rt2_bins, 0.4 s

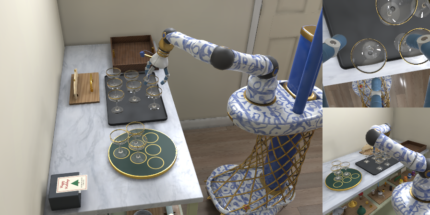R 559 -213 170, 32 -9 -94, -70 -69 -17, 97, tips 0 -57 146, 50 28 147, -48 28 146. Camera 923 1262 1135, -22 -77 -60, -96 26 1

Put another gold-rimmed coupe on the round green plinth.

0 103 79 119 128 128 98 81 128 128 128 128 128 128 128 128 128
